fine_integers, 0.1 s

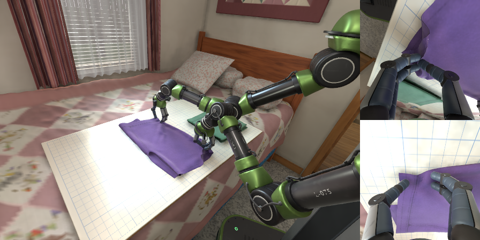R 766 -325 41, -1 1 -100, -94 35 1, 44, tips 0 -31 145, 12 30 147, -12 30 147. L 442 -153 70, -12 -22 -97, 98 10 -15, 0, tips 0 5 141, 12 -7 144, -12 -6 143. Base. Camera 386 516 614, 24 -82 -53, -94 -33 9
76613,-32537,4052,17847,-25774,-192,4360,0,-3086,14513,1151,2991,14679,-1151,2977,14657,44233,-15350,7033,20374,22895,-3840,0,0,471,14087,1151,-717,14383,-1151,-624,14342,0,0,0

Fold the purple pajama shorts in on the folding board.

76612,-32520,3867,17847,-25774,-190,4403,0,-3120,14507,1151,3045,14708,-1152,3063,14629,44236,-15347,7031,20373,22897,-3845,0,0,-1694,12700,1151,1190,13387,-1152,1177,13363,2,-1,-4
